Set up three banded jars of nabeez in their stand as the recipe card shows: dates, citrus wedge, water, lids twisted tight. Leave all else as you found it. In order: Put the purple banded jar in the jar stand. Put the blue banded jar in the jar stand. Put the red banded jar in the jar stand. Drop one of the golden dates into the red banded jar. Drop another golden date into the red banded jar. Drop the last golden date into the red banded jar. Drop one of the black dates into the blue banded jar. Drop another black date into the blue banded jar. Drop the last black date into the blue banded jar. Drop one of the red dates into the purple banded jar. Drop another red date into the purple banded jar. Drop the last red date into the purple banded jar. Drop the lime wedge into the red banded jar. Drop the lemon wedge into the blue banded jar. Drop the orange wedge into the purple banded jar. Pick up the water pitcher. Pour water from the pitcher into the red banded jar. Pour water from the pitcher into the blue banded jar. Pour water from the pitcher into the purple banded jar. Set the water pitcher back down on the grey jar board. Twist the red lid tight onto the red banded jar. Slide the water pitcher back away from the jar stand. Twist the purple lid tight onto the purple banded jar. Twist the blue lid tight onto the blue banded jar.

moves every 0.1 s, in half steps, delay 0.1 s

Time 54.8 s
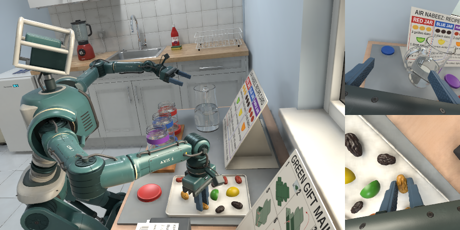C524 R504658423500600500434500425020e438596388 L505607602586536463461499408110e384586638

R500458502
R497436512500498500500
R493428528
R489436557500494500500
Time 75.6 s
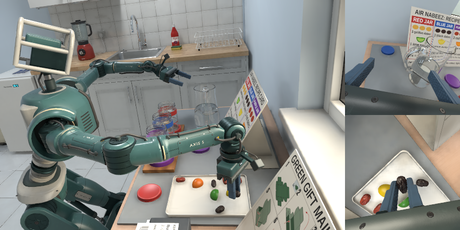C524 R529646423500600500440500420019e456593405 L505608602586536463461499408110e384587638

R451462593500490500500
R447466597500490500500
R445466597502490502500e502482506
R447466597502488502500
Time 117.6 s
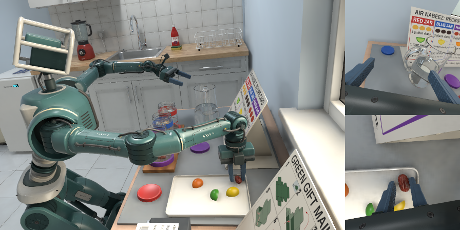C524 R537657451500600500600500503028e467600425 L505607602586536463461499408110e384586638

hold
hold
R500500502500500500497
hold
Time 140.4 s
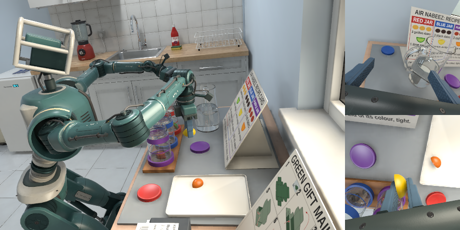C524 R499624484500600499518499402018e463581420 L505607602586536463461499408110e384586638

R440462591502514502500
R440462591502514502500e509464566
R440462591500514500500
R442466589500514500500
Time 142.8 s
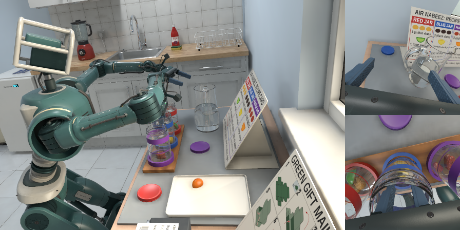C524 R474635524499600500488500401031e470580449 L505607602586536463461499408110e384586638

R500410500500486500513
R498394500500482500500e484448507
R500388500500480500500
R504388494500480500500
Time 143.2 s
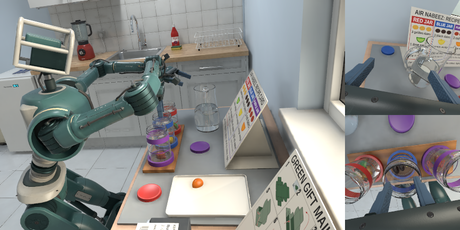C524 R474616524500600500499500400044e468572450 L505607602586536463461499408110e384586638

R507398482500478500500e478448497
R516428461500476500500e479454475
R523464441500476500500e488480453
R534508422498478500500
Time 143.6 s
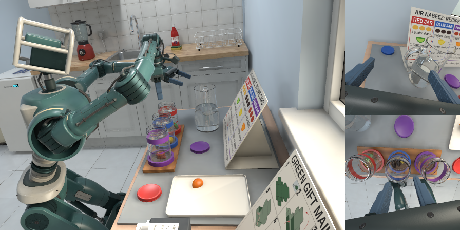C524 R476597519500600500515501401044e463562449 L505607602586536463461499408110e384586638

R538538410498478500500
R540554408500480500500
R540558408500480500500
R538560408500482500500e488542420
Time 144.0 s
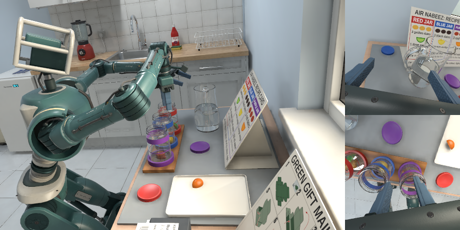C524 R484605500500600500530501405044e463568433 L505607602586536463461499408110e384586638

R538560408500482500500e482538425
R538560410500482500500
R538562410498480500500
R536564414498480500500
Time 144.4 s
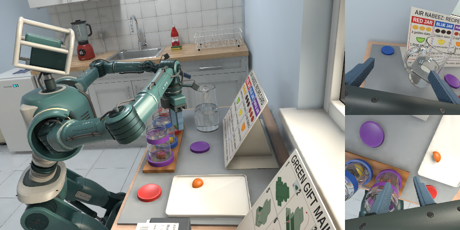C524 R491618481499600501543501410044e460577416 L505607602586536463461499408110e384586638

R536570416500480500500
R534576420500482500500
R530580424500482500500
R527578435500482500500
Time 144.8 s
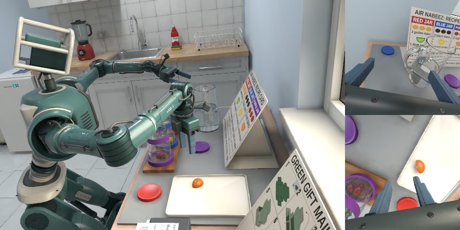C524 R498633463499600500555501417044e455586405 L505607602586536463461499408110e384586638

R523574443500484498500
R518556459498488498500
R511534475498492500500
R505514490500496500500
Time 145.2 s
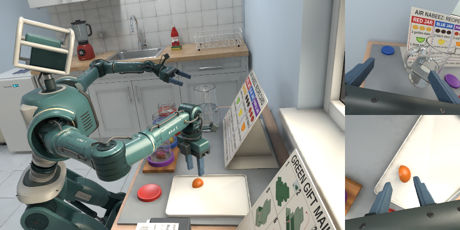C524 R503647453500600500564500423044e451593399 L505607602586536463461499408110e384586638

hold
R500500500
hold
R500502502
R500510500
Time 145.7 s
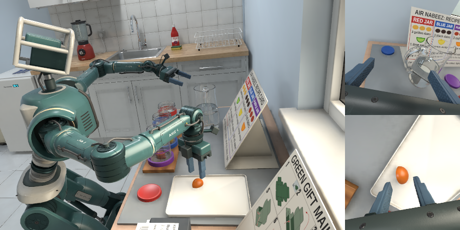C524 R503648452500600500565500424044e450593399 L505607602586536463461499408110e384586638

R500522500500502500500
R500536500500504500500
R498544500500504500500
R498538500
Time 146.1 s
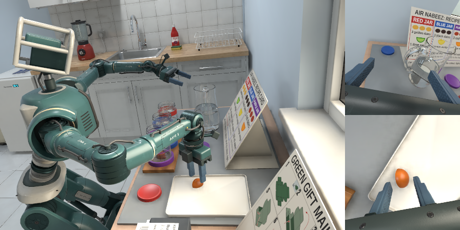C524 R503653452500600500563500423044e450595399 L505607602586536463461499408110e384586638

R500526498500502500500
R500514500
hold
hold
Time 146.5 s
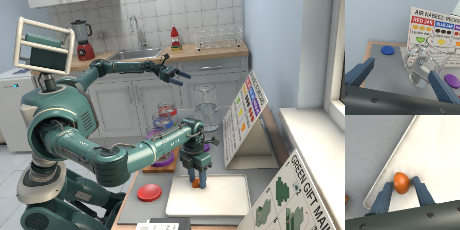C524 R503658452500600500563500422044e450597399 L505607602586536463461499408110e384586638

R500500500500500500497
hold
R500500500500500500497
hold
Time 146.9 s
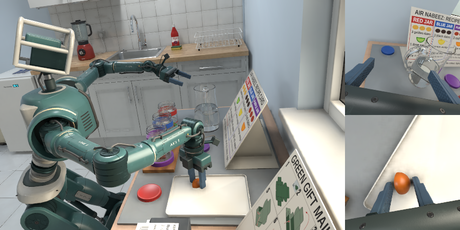C524 R503658452500600500563500422038e450597399 L505607602586536463461499408110e384586638

R500500500500500500497
hold
R500500500500500500497
hold
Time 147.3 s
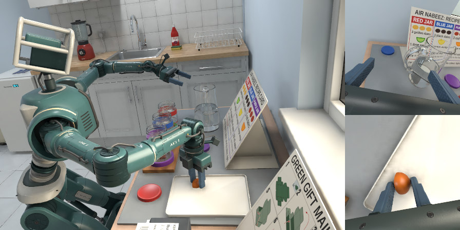C524 R503658452500600500563500422032e450597399 L505607602586536463461499408110e384586638

R500500500500500500497
hold
R500500500500500500497
hold
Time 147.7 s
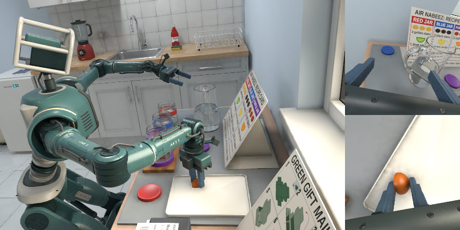C524 R503658452500600500563500422027e450597399 L505607602586536463461499408110e384586638

R500500500500500500497
hold
R500500500500500500497
hold
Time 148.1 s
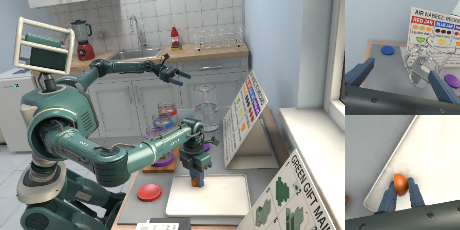C524 R503658452500600500563500422020e450597399 L505607602586536463461499408110e384586638

R500500498500500500497
hold
R500500500
R500500502500500500497
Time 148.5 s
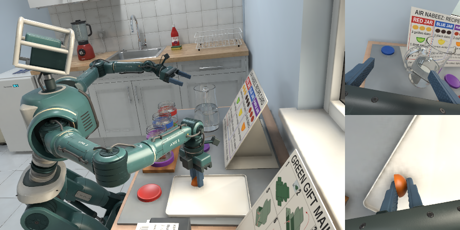C524 R503658452500600500563500422018e450597399 L505607602586536463461499408110e384586638

hold
R500500500
hold
R500498500
R500482500
R500462500
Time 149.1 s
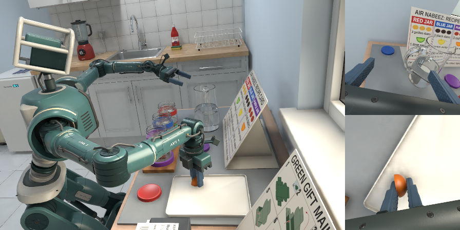C524 R503658452500600500563500422018e450597399 L505607602586536463461499408110e384586638

R496436504e500472502
R491416512500502500500
R477410529500510500500
R462416546500520500500
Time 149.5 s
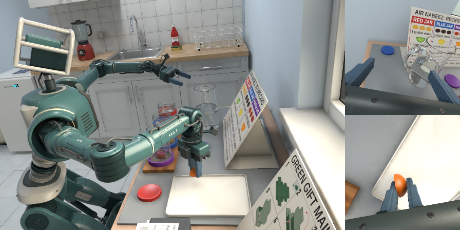C524 R502646453500600500562500422018e450592399 L505608602586536463461499408110e384587638

R451428560500526500500
R445438567500528500500
R441444571500528502500
R441446571500528502500
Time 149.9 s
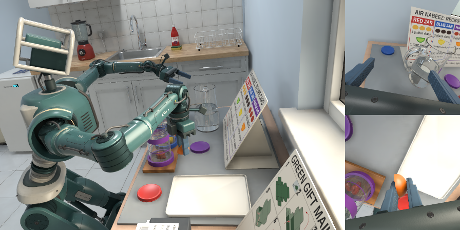C524 R493630465500600500548500412018e452587402 L505607602586536463461499408110e384587638

R442444573500526500500e522460541
R442446573500528500500e520456543
R443448571500528500500
R445456567500528502500
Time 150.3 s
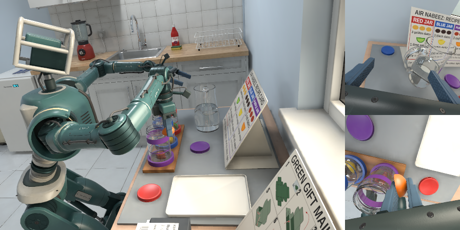C524 R480618480500600500530500405018e457579411 L505607602586536463461499408110e384586638

R453482556502528502500
R464514544502530500500
R479554525500530500500
R493582512500528500500
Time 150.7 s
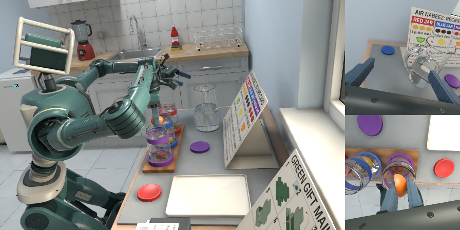C524 R471614492500600500509500400018e460574419 L505607602586536463461499408110e384586638

R498592504502526502500e506532494
R500584500502522500500
R500562498500516500500
R500538500500510500500
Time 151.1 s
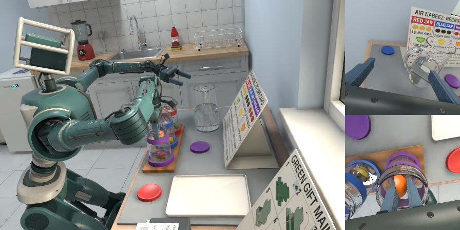C524 R469632493500600500490500400018e462580419 L505607602586536463461499408110e384586638

R500516500
hold
R500500500
hold
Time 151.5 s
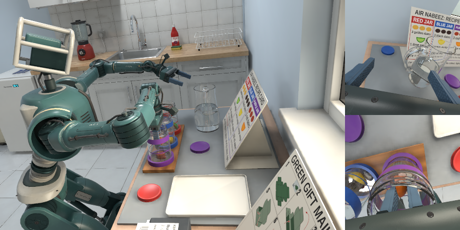C524 R469637493500600500486500401018e463582419 L505607602586536463461499408110e384586638

R500500500500500500513
hold
hold
hold
R500496500 L500500498
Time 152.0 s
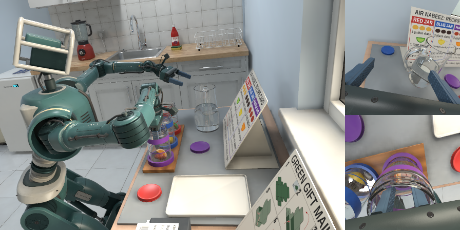C524 R469637493499600500486500401031e463582419 L505607602586536463461499408110e384586638

R500484500 L499500486500498500500
R500466500 L499502470500496500500
R500446500 L500502458500494500500
R500432500 L498504456500494500500
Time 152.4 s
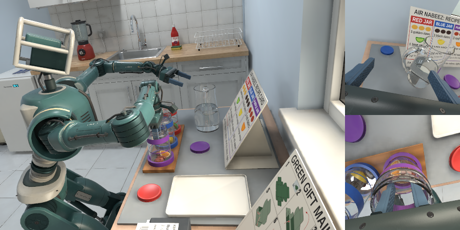C524 R469633493499600500486500401031e462581419 L505608599586536465462499407110e384584638

R498428500 L498504454500494500500e513462487
R496432502 L498504454500494500500e514494495
R494436504 L498504454500494500500e516526501
R482450509500496492500 L498506450500492500500
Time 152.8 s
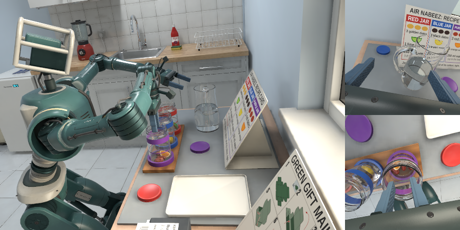C524 R469619493500600500486500401031e461575420 L504608590588536469467500406110e387578635

R463468518501488478500 L497506442500490500500
R441488529500480464500e493458522 L501504436500490500500
R426504538500476456500 L505508440498490500500
R422510540500476454500 L507512448498492498500
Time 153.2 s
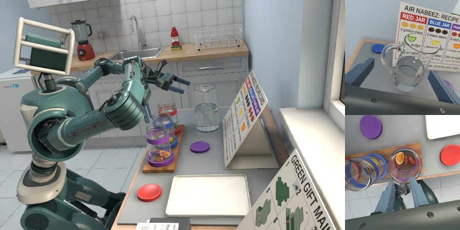C524 R462612497514599501494502400031e460568423 L504610578590536475473500404110e393585635

R426510540500478458500 L506514456500494498500
R443508531500484468500 L506510464500494500500e533504484
R463506518501490480500 L505508472
R482504507500494492500 L505508482500498500500
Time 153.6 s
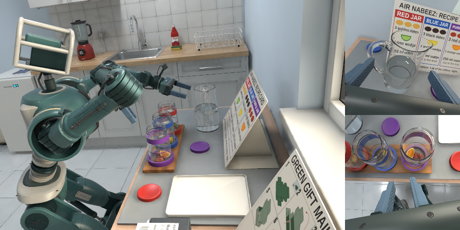C524 R447613505543590504510500400031e459557437 L505612568591535480478500402110e401588632

hold
hold
R500500500500500500500
hold
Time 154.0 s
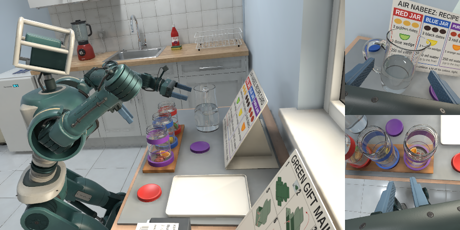C524 R445614506546589505512500401031e459556440 L506613566591535480479500402110e403588631

hold
L510504500
L526510497
L544516492500502502500
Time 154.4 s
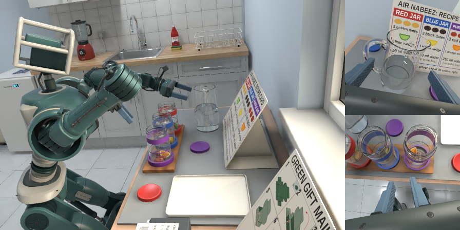C524 R445614506546588505512500401031e459556440 L507613566592535480479500402110e403588631

L556520489
L561524487e548508468
L565526487e550510463
L557524487e544512466
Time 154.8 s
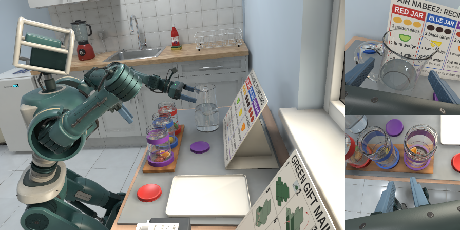C524 R445614506546589505512500401031e459556440 L518617564591536480478499402110e412590625

L544520490e531510474
L526510495e519504483
hold
L502498500
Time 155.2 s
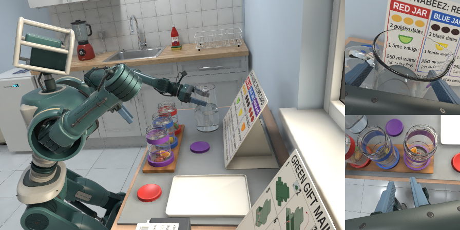C524 R445614506546589505512500401031e459556440 L527621562591536480478499402110e419591620

L500498500500500500460
L500500500502500500460
L500500500502500500460
L500500504502498500490
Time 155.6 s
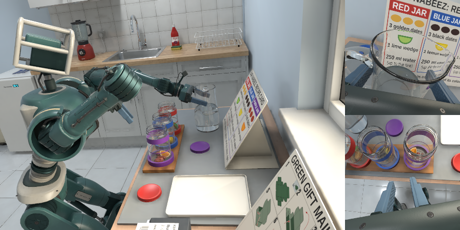C524 R445614506546589505512500401031e459556440 L528621561591536479478499402102e419591619

L500500504502498500490
L500500502502500500490
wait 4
L500486502502500498500
L502470502502504498500
L502450498504514498500
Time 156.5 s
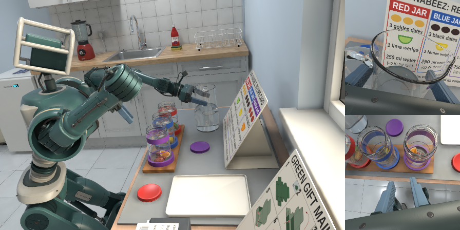C524 R445614506546589505512500401031e459556440 L528621561591536479478499402102e419591619

L500430490506524496500
L495432482504528494500
L493448486502526494500e491426486
L493464488504526496500e496406466
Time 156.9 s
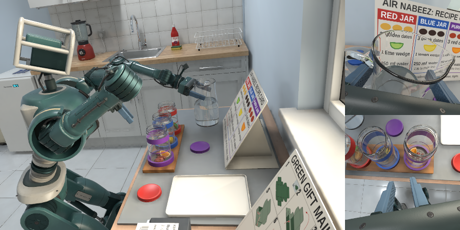C524 R445614506546589505512500401031e459556440 L527613559586538465462501408102e417581619

L495466488504524494500e503384436
L498466494504520492500e506398426
L498464500504520492500e504440450
L496472500506518494500e505478478
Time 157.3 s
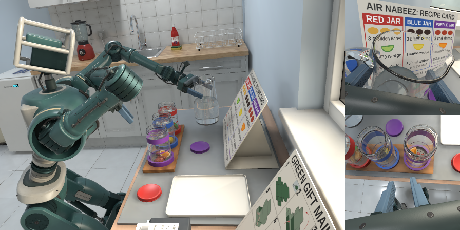C524 R445614506546589505512500401031e459556440 L527610558579537452447504416102e418560607

L494476492506526494500e508500494
L491478486506534492500e514512497
L489480487506540492500e516522501
L487482489506540492500e516530507
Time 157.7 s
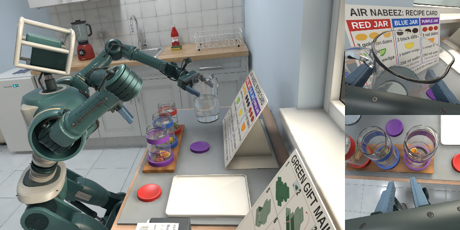C524 R445614506546589505512500401031e459556440 L526607556568537437430509429102e419558603

L486480493507538488500e518530505
L486482493507538486500e520528499
L484484491507538484500e524526493
L484486491507536484500
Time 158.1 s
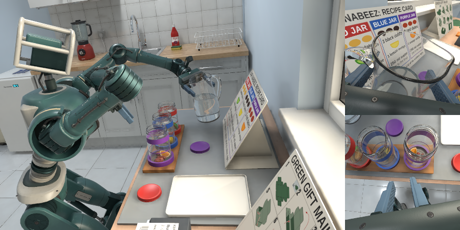C524 R445614506546589505512500401031e459556440 L523606554549538421413516454102e423564603

L482486491507536482500
L482486491505536480500
L480488493505536476500
L480490495505534474500
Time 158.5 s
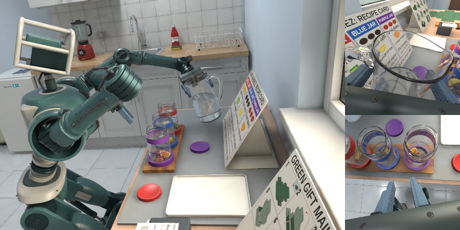C524 R445614506546589505512500401031e459556440 L519606551530538412406528480102e428569600

L476490495505530470500
L474492493502528466500
L470496497502526462500
L468496500500522460500
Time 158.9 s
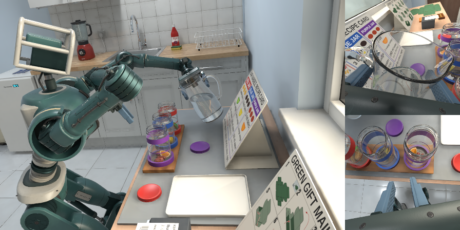C524 R445614506546589505512500401031e459556440 L514607550517536408411546502102e431574599

L466498500500516458500
L466496500500512458500
L470496499498506462500
L476494501498504468500e477488527
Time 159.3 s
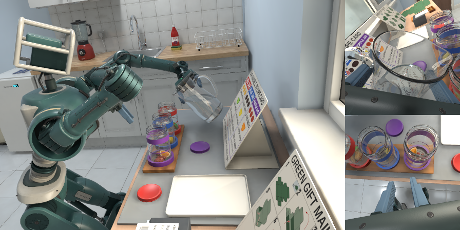C524 R445614506546589505512500401031e459556440 L508609550516533407427567512102e427573605

L484492501499502476500
L490490500499500482500
L494490500497500486500
hold
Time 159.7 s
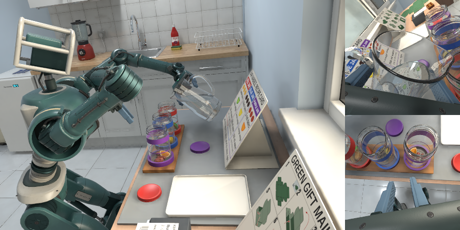C524 R445614506546589505512500401031e459556440 L505609550518531407434574512102e423571609

hold
hold
hold
hold
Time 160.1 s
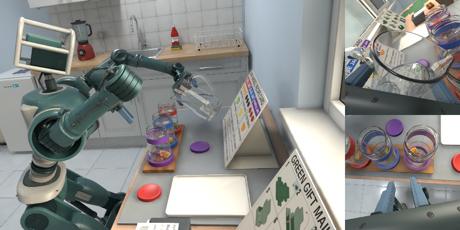C524 R445614506546589505512500401031e459556440 L505609550518531407435575512102e423571609

hold
hold
hold
hold
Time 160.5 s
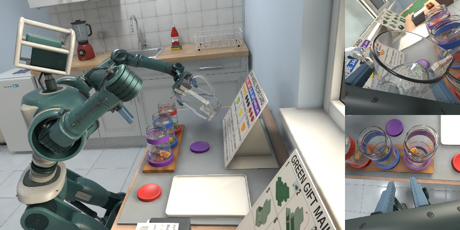C524 R445614506546589505512500401031e459556440 L505609550518531407435575512102e423571609

hold
hold
hold
hold
